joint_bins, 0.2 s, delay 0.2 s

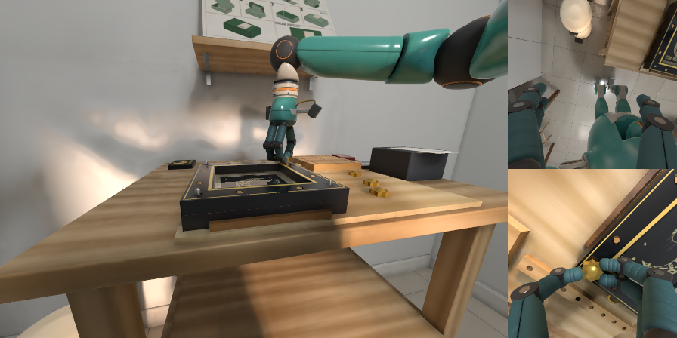R joints 95 71 -53 99 90 -99 -75, 538 -255 849, 0 0 -100, -58 82 0, 19, tips 0 -20 129, 12 17 130, -12 15 130. L joints 149 83 -76 120 -50 104 -15, 359 192 1070, 0 0 -100, 0 -100 0, 126, tips 0 75 145, 12 -74 147, -12 -74 147. Torso joints 352. Base. Camera 177 -35 925, 91 -36 -22, -37 -93 0

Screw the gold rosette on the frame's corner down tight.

127 128 130 128 127 127 215 9 128 128 128 128 128 128 128 128 128 128 128 128 128 128 128 128 255 128 128 128 128 128 128 128 128 128 128 128 128 128
